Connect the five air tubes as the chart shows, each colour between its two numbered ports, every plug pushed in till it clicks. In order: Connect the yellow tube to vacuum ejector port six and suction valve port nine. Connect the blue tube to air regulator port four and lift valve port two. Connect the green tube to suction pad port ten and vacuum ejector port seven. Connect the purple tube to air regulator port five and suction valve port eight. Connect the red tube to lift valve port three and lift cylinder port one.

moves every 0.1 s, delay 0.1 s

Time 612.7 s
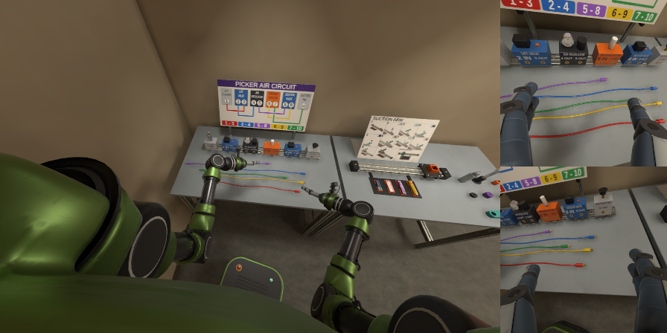C556 R587691343494563577600510500126t500425646i512574647m488574647e559655228 L492691389527570566595491470126t500575645i512426647m488426647e452655271 E518556

R500499499 L500499499
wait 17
Rt500501500i500499500m500499500 L499499498t500499500i500501500m500501500
R500497496496502500500t500509500i500491500m500491500 L498498496498499501500t500491500i500509500m500509500
R500495493491504499500t500512500i500488500m500488500 L495496492495497503500t500488500i500512500m500512500
R501493489486507499500t500511500i500489500m500489500 L493493488491494505500t500489500i500511500m500511500
R502491487483510499500t500510499i500490499m500490499 L491491485489492506500t500489500i500511500m500511500
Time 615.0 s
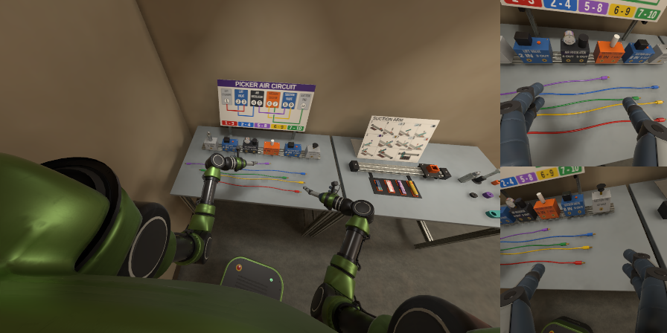C556 R587690342496568573600509497112t500435646i512564647m488564647e559655228 L491690387525572565596492472112t500566646i512436647m488436647e452655270 E518556

R502490485482512499500t500511500i500489500m500489500 L490490483488490506500t500489500i500511500m500511500
R502490484481513498500t500511500i500489500m500489500 L490491482489489506500t500489500i500511500m500511500
R502491484482514498500t500512500i500488500m500488500 L491491482489489507500t500489500i500511500m500511500
R503491485483515498500t500511497i500489496m500489496 L491491482489488507500t500489498i500511497m500511497
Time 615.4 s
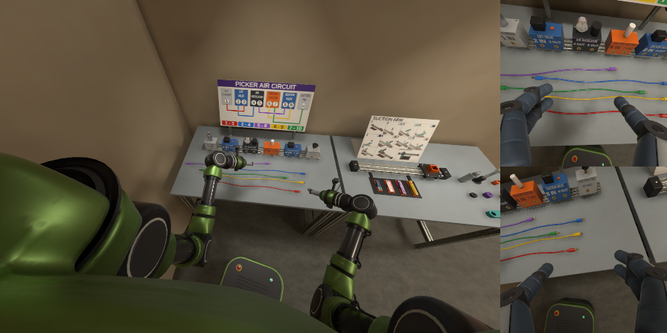C556 R588688336506582557598505481087t500447646i512551647m488551647e558655228 L488687382512582556599496484087t500553646i512448647m488448647e452655269 E518556

R503491485484517497500t500511493i500489492m500489492 L490491483490487506500t500489494i500511493m500511493
R503491485485517497500t500512486i500487485m500487485 L490492483491486506500t500488488i500512487m500512487
R502492484486518497500t500512486i500488487m500488487 L490493482491486506500t500488486i500512487m500512487
R502493484487519497500t500511490i500489491m500489491 L490493482492485506500t500489489i500511490m500511490
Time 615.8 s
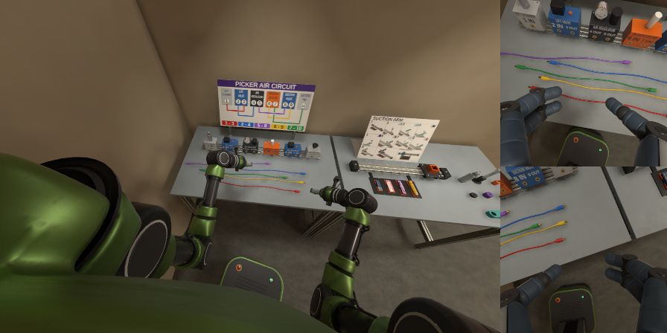C556 R589685331518591538593497462055t500463636i512535636m488535636e558655228 L484685376498588547600503500057t500538638i512464638m488464638e452655267 E518556

R502493484488520497500t500511496i500490497m500490497 L490494482492485505500t500489494i500510495m500510495
R502494484489520497500t500504499i500499499m500499499 L490494482494484505500t500490498i500509499m500509499
R503494484491521497500t500505497i500494498m500494498 L490494482494484504500t500498498i500505499m500505499
R503495484492521497500t500503500i500497500m500497500 L490494482495483504500t500492495i500510497m500510497
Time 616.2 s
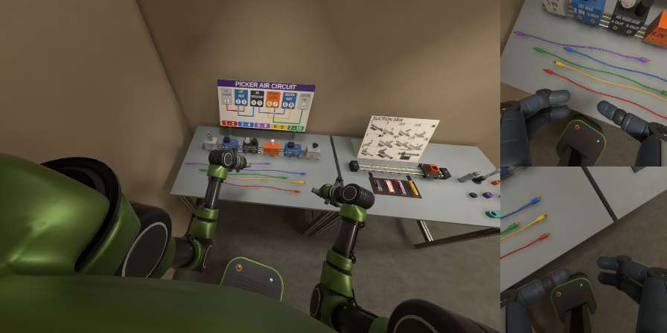C556 R591683325528594519581487443036t500473630i512526630m488526630e558655229 L481683370485591537598509517032t500525630i512476631m488476631e453655266 E518556

R503495484493522496500t500506498i500496499m500496499 L490494482496482504500t500497499i500502499m500502499
R502495484494522496500t500514494i500491497m500491497 L490495482497482504500t500490497i500506498m500506498
R502495484496522496500t500501500i500499500m500499500 L489496482497482503500t500501503i500498502m500498502
R503495484497522496500t500507497i500493498m500493498 L489496482498482502500
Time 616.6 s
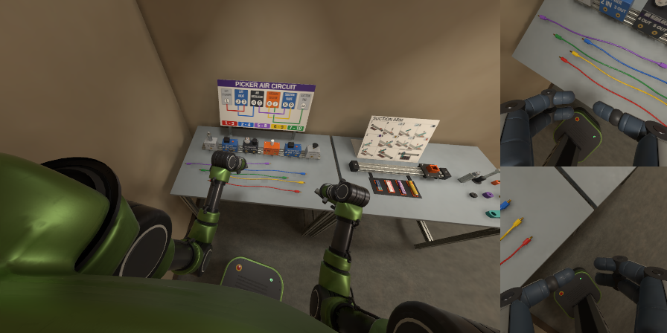C556 R592682320535594503563479425020t500483626i512519628m488519628e557655228 L477681364474592528592515537020t500519627i512481629m488481629e452655263 E518556

R503496484499523497500t500494504i500503502m500503502 L489496482499481502500
R503497483500523497500t500496503i500502502m500502502 L490496482500481502500
R503497483501523497500 L490497482500481501500
R503497483502522496500 L490497482501481501500
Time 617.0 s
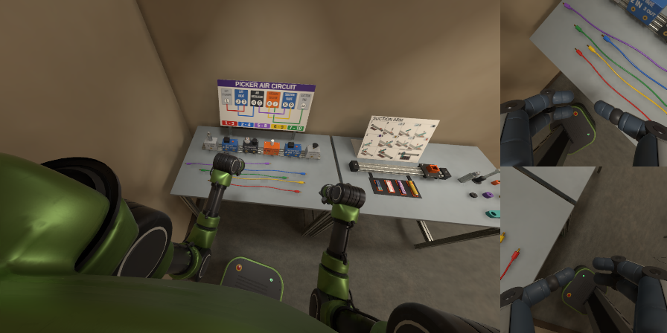C556 R593680314537592492540476411024t500479629i512520630m488520630e557656226 L473680358466592520581517556026t500522630i512479631m488479631e452656260 E518556

R504497484504522496500 L489497482502481500500
R504497484505522496500 L489498482503481500500
R503498483506522497500 L489498483504481499500
R503498484507522497500 L489499483504481499500
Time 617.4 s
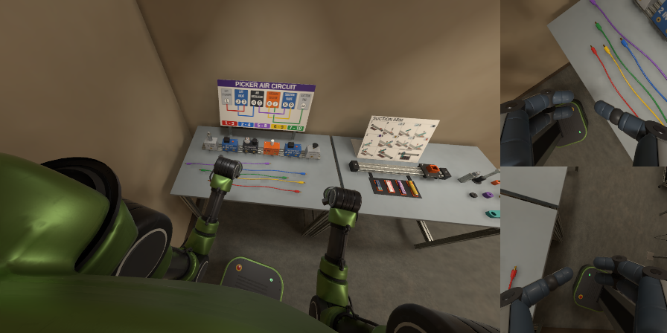C556 R594679309538591486514479403026t500478629i512521631m488521631e555656222 L469679352463592514566516573026t500522630i512479631m488479631e450656256 E518556

R503499483508521497500 L490498483505481498500
R503499484509520497500 L490499483505482498500
R503499486508517498500 L491499485505485498500
R502499489507513498500 L493499488504489499500
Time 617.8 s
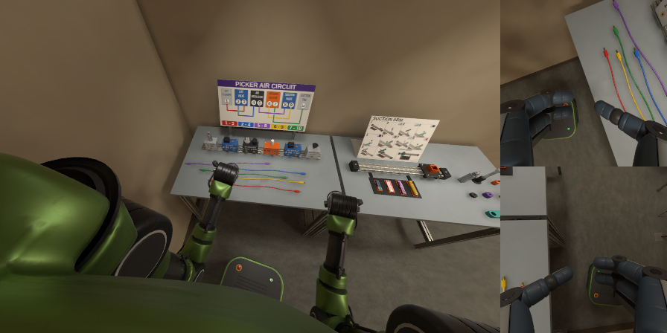C556 R595679304537592485489488401026t500478629i512521631m488521631e554655216 L466679347462592511549510587026t500522630i512479631m488479631e448655250 E518556

L496499493503493500500
L498500497501497500500
hold
R500500499500500500500
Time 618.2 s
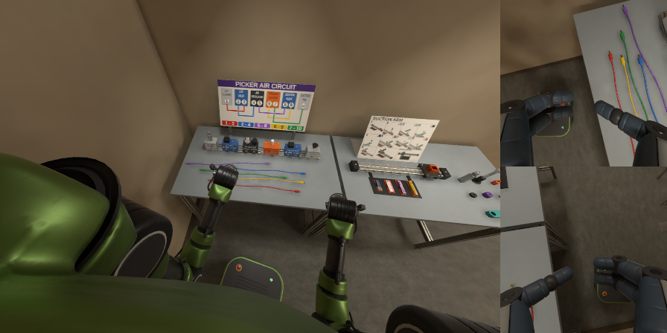C556 R596679302537592486480493402026t500478629i512521631m488521631e553655213 L465679345462592511542507591026t500522630i512479631m488479631e446655248 E518556

L500499499
hold
B506501503
B515502507
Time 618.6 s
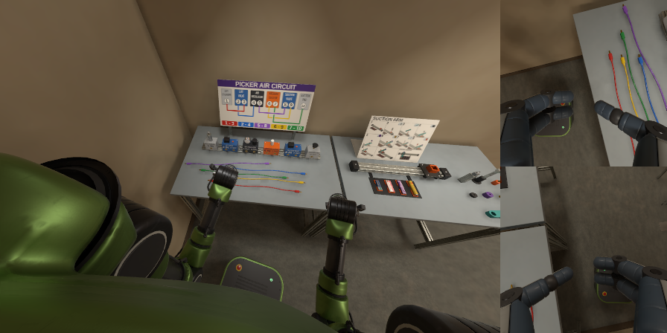C556 R596679302537592486480493402026t500478629i512521631m488521631e553655213 L465679344462592511542507591026t500522630i512479631m488479631e446655247 E518556

B527504512
B536505517
B546507522
B552508525
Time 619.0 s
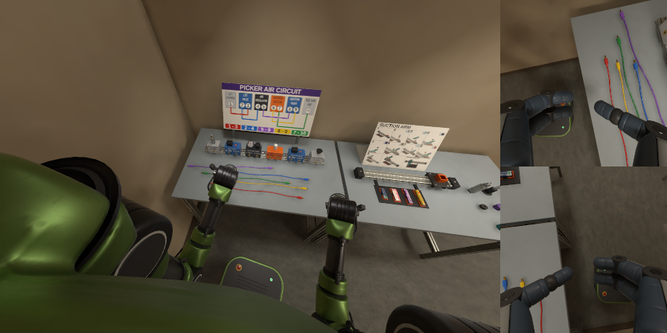C556 R596679303537592487480494402026t500478629i512521631m488521631e553655212 L465679345462592511542507591026t500522630i512479631m488479631e446655248 E518556

B557509527
B559509527
B559509527
B555509526
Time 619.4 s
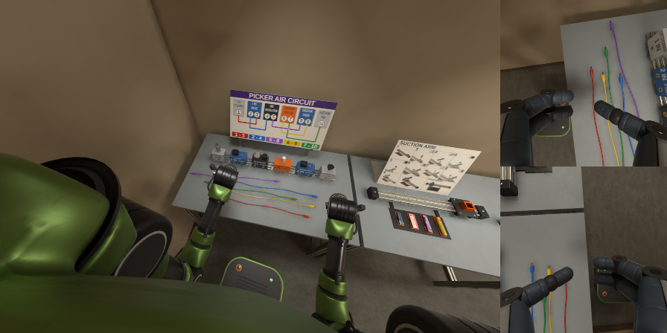C556 R596679302537592486480493402026t500478629i512521631m488521631e552655209 L464679344462592511542507591026t500522630i512479631m488479631e446655245 E518556

B550508525
B544507521
B536505517
B525504512
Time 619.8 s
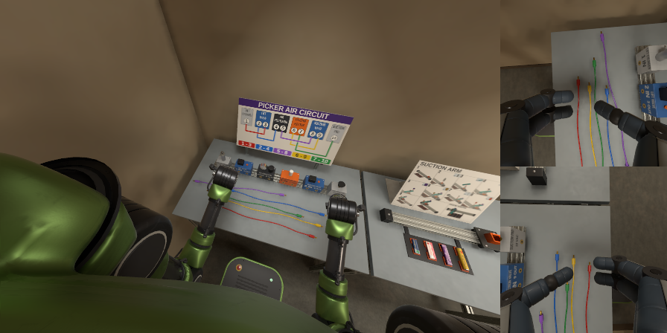C556 R596679301537592486480493402026t500478629i512521631m488521631e553655209 L464679344462592510542507591026t500522630i512479631m488479631e446655244 E518556

B514502507
hold
hold
hold
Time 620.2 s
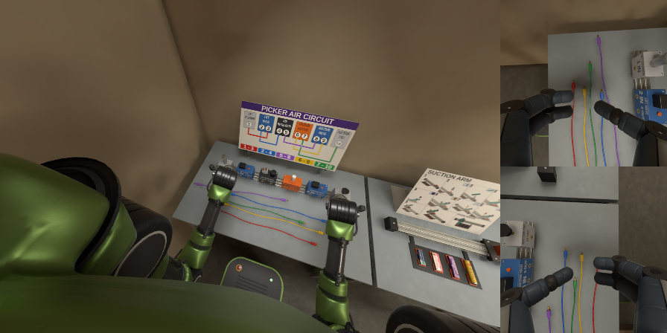C556 R596679301537592486480493402026t500478629i512521631m488521631e553655211 L464679343462592510542507591026t500522630i512479631m488479631e446655245 E518556

hold
hold
hold
hold
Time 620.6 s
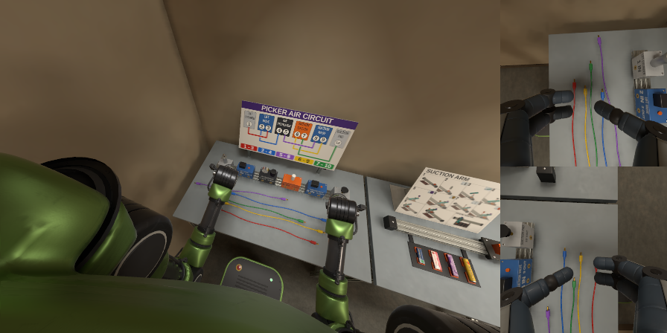C556 R596679302537592486480493402026t500478629i512521631m488521631e553655213 L465679345462592511542507591026t500522630i512479631m488479631e446655248 E518556

hold
hold
hold
hold
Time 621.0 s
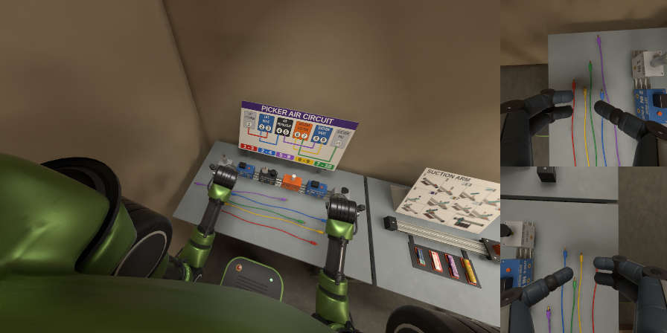C556 R596679302537592486480493402026t500478629i512521631m488521631e553655213 L464679344462592511542507591026t500522630i512479631m488479631e446655247 E518556

L500500500
L500500500 E498500
E482500
E457500
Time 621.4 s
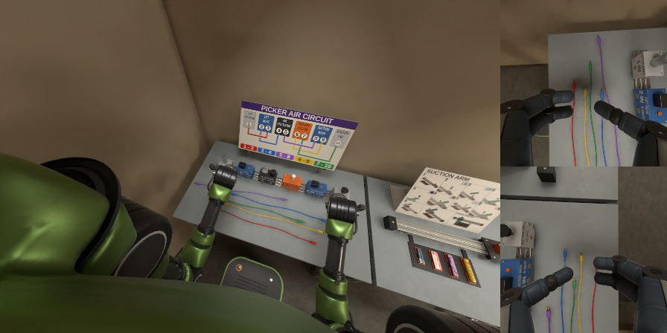C556 R596679302537592486481493402026t500478629i512521631m488521631e553655213 L464679344462592510542507591026t500522630i512479631m488479631e446655247 E518556

E434500
E429500
E447500
hold
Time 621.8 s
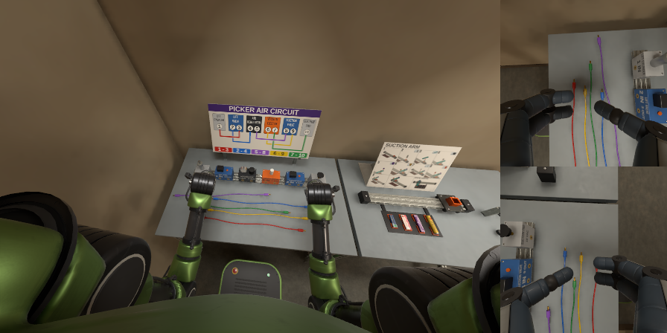C556 R575679323539592496504493400026t500478629i512521631m488521631e556655226 L438679333460592501519507598026t500522630i512479631m488479631e444655234 E504556

hold
hold
hold
hold
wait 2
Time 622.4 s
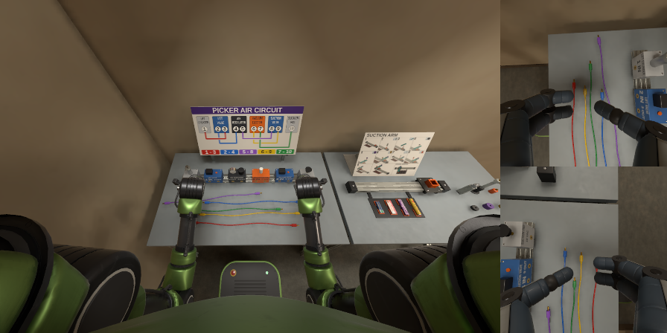C556 R569679328540592498511493401026t500478629i512521631m488521631e556655230 L431679328460592498512507599026t500522630i512479631m488479631e443655230 E500556

R500502499 L500502499
R500507499e500507500 L500506499e500507500
R500513498e500514500 L500513499e500514500
R500520498e500522500 L500520498e500522500
R500525499e500525500 L500525499e500525500
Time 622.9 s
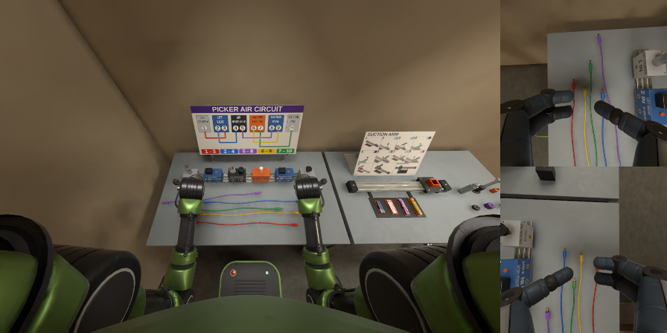C556 R569680328540592498511493401026t500478629i512521631m488521631e556654230 L431679328460592498512507599026t500522630i512479631m488479631e443654230 E500556

R500530499e500526499 L500530499e500526498
R500531499e500526498 L500531499e500526498
R500529498e500526499 L500529498e500526499
R500526499e500526500 L500526498e500526500
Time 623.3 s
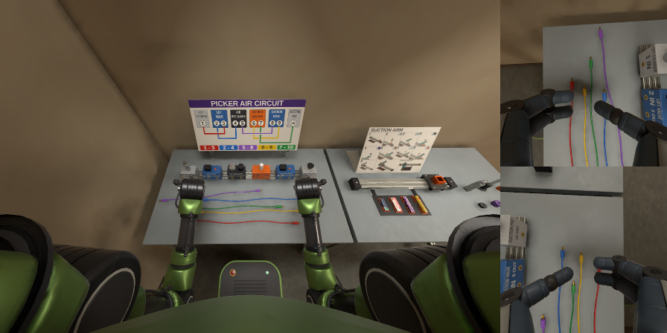C556 R569681328540592498511493401026t500478629i512521631m488521631e556654230 L431681328460592498512507599026t500522630i512479631m488479631e443654230 E500556

R500525499e500526500 L500525499e500526500
R500524499e500526501 L500524499e500526501
R500525499e500526500 L500525499e500526501
R500526499e500526500 L500526499e500526500
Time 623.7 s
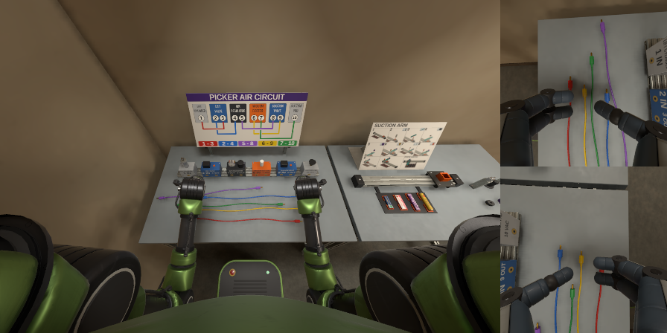C556 R569681328540592498511493401026t500478629i512521631m488521631e556654230 L431681328460592498512507599026t500522630i512479631m488479631e443654230 E500556

R500525499e500526500 L500525499e500526500
R500526499e500526500 L500526499e500526500
R500525499e500526500 L500525499e500526500
R500526499e500526500 L500526499e500526500
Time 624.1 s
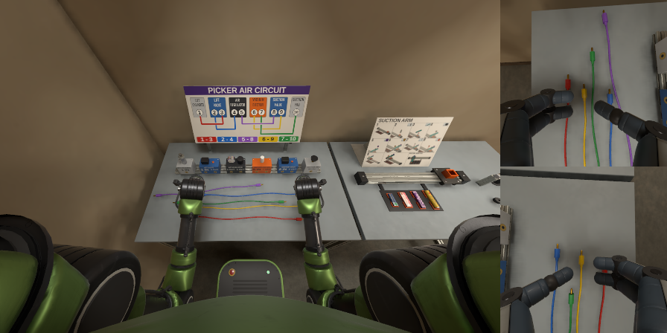C556 R569681328540592498511493401026t500478629i512521631m488521631e556654230 L431681328460592498512507599026t500522630i512479631m488479631e443654230 E500556

R500525499e500526500 L500525499e500526500
R500524499e500526500 L500524499e500526500
R500524498e500526500 L500524499e500526500
R500524499e500526500 L500524499e500526500
